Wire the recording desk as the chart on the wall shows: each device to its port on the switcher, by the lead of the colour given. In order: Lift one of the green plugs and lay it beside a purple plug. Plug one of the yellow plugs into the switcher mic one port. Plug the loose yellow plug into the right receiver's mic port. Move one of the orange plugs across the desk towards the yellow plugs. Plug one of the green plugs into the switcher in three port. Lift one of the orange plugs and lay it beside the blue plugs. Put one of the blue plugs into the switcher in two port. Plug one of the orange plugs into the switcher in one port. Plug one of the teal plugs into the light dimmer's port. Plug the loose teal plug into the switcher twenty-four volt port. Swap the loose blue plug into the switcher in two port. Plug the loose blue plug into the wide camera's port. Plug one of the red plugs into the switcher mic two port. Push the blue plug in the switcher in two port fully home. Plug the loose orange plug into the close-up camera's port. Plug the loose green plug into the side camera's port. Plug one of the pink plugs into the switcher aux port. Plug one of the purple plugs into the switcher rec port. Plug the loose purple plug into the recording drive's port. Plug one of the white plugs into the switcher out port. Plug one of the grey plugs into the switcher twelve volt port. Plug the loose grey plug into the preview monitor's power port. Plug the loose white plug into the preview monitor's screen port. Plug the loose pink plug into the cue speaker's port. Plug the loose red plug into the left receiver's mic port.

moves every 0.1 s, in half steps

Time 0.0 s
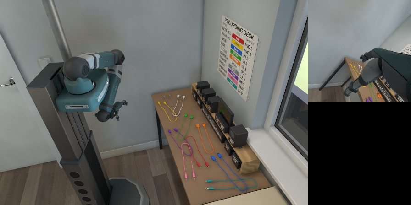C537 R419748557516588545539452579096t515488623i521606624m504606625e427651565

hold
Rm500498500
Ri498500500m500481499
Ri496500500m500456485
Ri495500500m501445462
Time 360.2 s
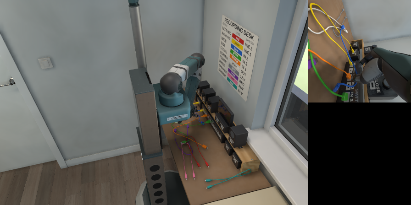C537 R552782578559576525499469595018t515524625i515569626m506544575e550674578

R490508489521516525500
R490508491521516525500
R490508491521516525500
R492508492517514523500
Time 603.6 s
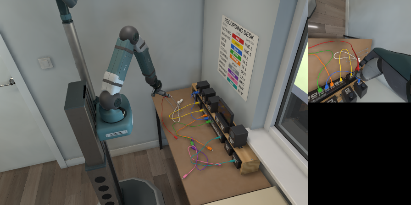C537 R501743580576565503457548576000t516537624i516558625m506545562e457608534

R490612498532508487500
R493612496532508487500
R493610496534508487500
R493602494531508489500
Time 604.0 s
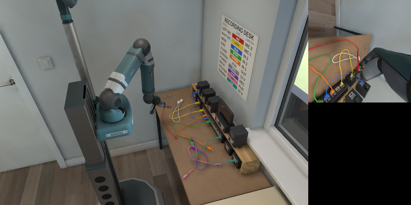C537 R500766580582556511465533588000t516537624i516558625m506545562e469632551

R493590494527506492500
R495568497520504492500
R497548497515502495500
R496524499
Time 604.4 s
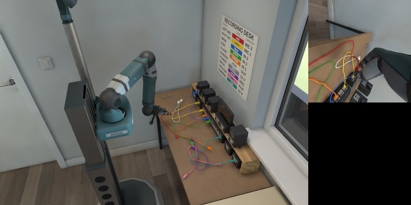C537 R499779580585551516469522593000t516537624i516558625m506545562e474654558

R498508500502500498500
hold
hold
hold
B507500500
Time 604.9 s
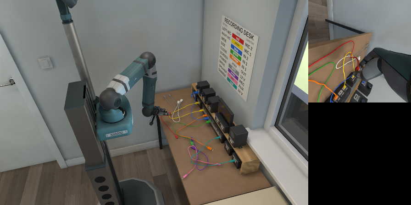C537 R499779580585550516469522593000t516537624i516558625m506545562e474656558

B519500500
B533500500
B545500499
B554500499
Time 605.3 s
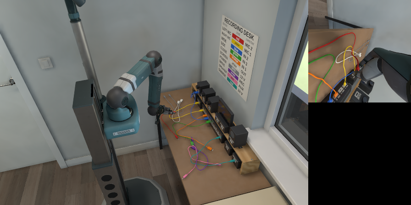C537 R511779582585550516469522593000t516537624i516558625m506545562e486656561

B561500499
B564500500
B563500500
B559500499
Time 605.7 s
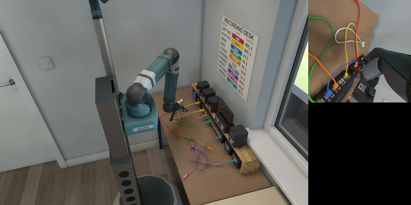C537 R537779588585550516469522593000t516537624i516558625m506545562e512656566

B552500499
B543500500
B531500500
B517500500
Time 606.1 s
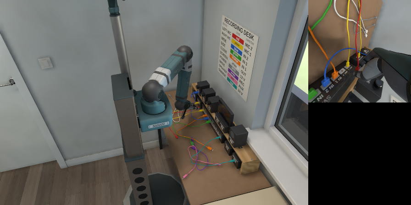C537 R554779591585550516469522593000t516537624i516558625m506545562e530656570

hold
hold
hold
hold
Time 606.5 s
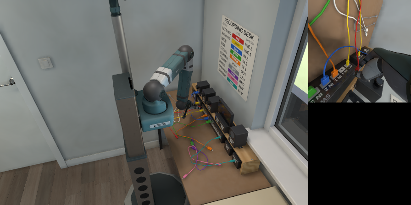C537 R556779591585550516469522593000t516537624i516558625m506545562e531656570

hold
hold
R496528499502500500500
R496556499504502501500
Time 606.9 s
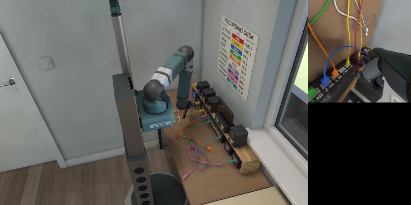C537 R556781591585550516470522593000t516537624i516558625m506545562e532658570

R504572501504502501500
R512572503504504501500
R521550505504506501500
R527524506502506500500
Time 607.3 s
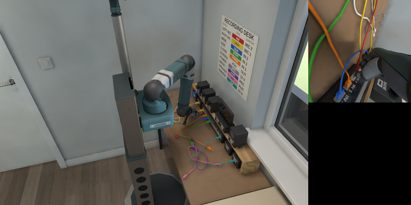C537 R559795592585550515472519594000t516537624i516558625m506545562e534673571

R519506506
hold
hold
hold
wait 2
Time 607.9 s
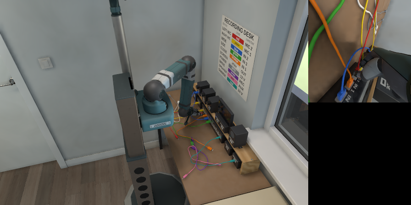C537 R561796593585550514473518595000t516537624i516558625m506545562e534673570

hold
R500500498506502499500
R502502500515506499500
R502502500519506498500
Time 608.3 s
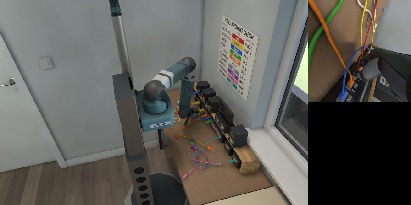C537 R561796593586549515476512596000t516537624i516558625m506545562e535675570

R500502500519506498500
R500500500513504499500
hold
hold
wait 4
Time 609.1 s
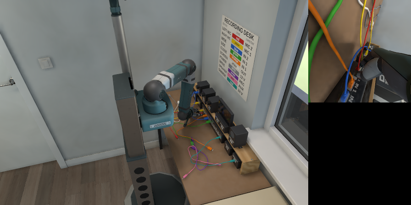C537 R561796593586547517478505597000t516537624i516558625m506545562e535679570

R504500501502502500500
R508500502
R510500502
R510500502
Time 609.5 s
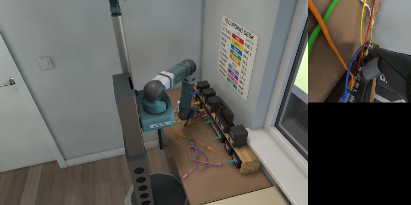C537 R563796593586547516479505598000t516537624i516558625m506545562e535679570

R510498502498500500500
R508498502496500499500
R506500501
hold
